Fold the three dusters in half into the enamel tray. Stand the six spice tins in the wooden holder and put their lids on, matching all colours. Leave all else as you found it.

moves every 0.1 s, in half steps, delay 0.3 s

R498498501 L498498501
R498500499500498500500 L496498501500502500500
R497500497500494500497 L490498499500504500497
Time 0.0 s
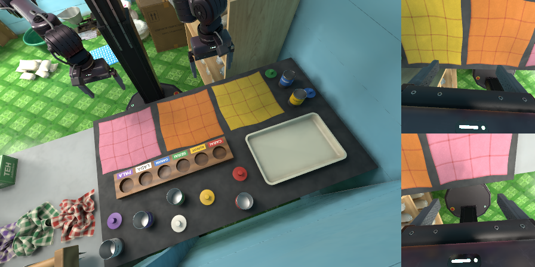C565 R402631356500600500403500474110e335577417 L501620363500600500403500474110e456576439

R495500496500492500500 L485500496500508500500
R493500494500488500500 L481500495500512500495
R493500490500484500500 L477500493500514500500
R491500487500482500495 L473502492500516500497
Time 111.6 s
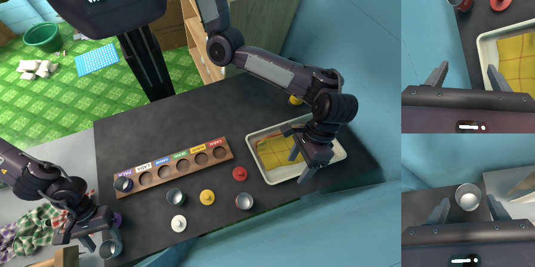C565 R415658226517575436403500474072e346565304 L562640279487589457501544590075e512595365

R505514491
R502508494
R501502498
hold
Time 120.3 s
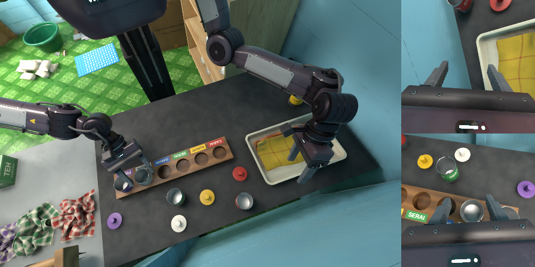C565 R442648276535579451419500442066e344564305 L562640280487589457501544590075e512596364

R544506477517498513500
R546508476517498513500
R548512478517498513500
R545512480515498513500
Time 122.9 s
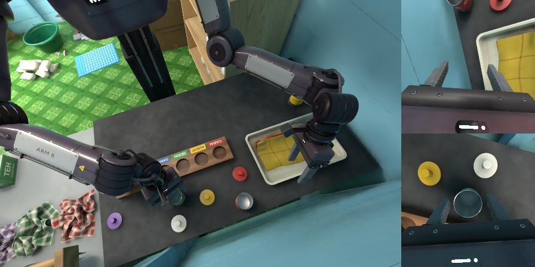C565 R467662262517596478421500438070e383575295 L562640280487589457501544590075e511596364

hold
R499498502500500500474
hold
hold
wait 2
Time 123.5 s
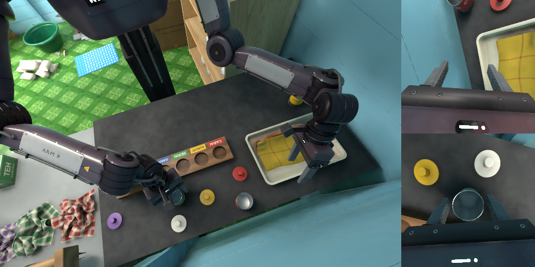C565 R467664263517596478421500438070e384575295 L562640280487589457501544590075e511596364

R498498501
hold
hold
R498498501500500500490
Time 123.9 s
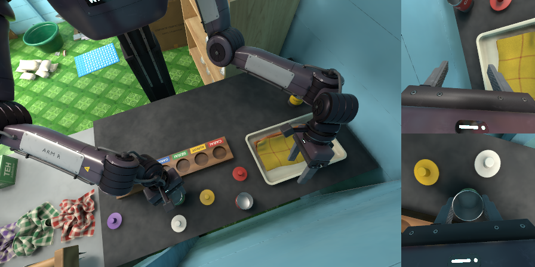C565 R467664263517596478421500438051e384575295 L562640280487589457501544590075e511596364

hold
hold
hold
R499498502
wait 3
R499490502
R499478502
R498466501
R498458501
R498456506
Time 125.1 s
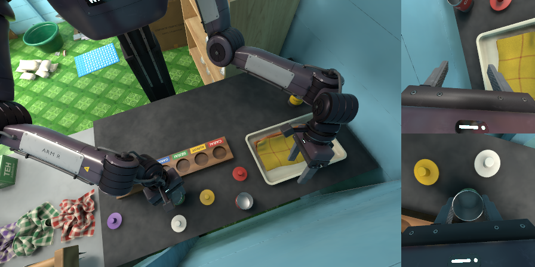C565 R467662263517596478421500438051e383575295 L562640280487589457501544590075e511596364

R501460513
R503474528
R506488543
R507496554500498500500e504502501
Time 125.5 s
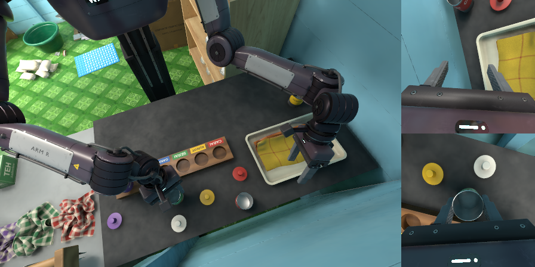C565 R467654263517596478421500438051e382573293 L562640280487589457501544590075e511596364

R507500554500496500500
R507500554
R507502556502498501500
R507500554500496500500
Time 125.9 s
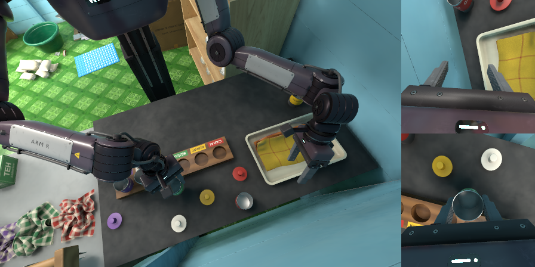C565 R469651273517596478422500437051e382573294 L562640280487589457501544590075e511595365

R508500552
R507504548
R506506539502498501500
R501510525
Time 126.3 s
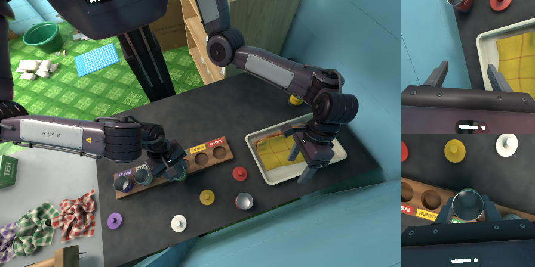C565 R471652284518596478423500436051e384576296 L562640280487589457501544590075e511595365

R499512512
R499508504
hold
hold
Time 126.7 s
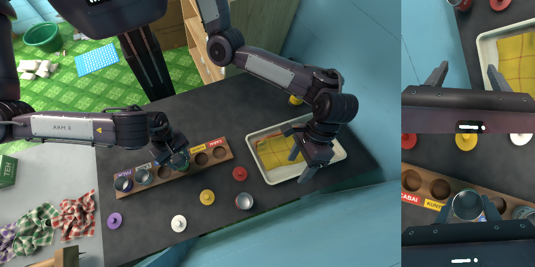C565 R472654291518596479424500435051e385578297 L562640280487589457501544590075e511595365

R498498501499500498500
R498500499
R498500499498500499500
R498502499
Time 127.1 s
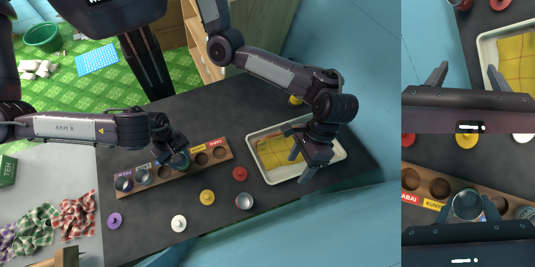C565 R472655291518596479424500435051e384578297 L562640280487589457501544590075e511595365

R499502502
R498504501
R498508501
R498510501
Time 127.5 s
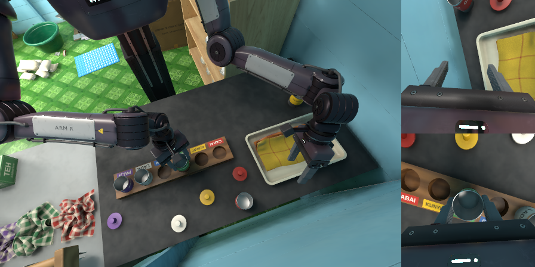C565 R472655291518596478424500435051e384579297 L562640280487589457501544590075e511595365

R499510502
R499512502
R498514501
R498512501
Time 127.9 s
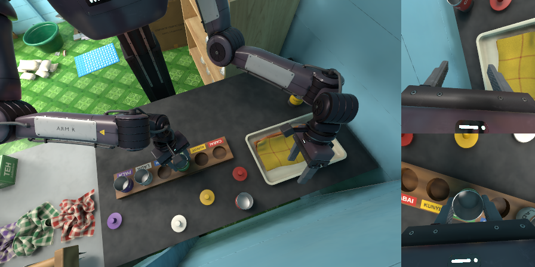C565 R472658291518596478424500435051e384579298 L562640280487589457501544590075e511595365

R498508501
R499506502
R498504501
hold
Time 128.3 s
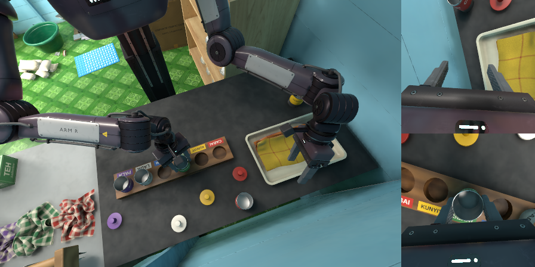C565 R472660291519596478424500435051e384580298 L562640280487589457501544590075e511595365

R498500501
hold
hold
R499498502500500500511
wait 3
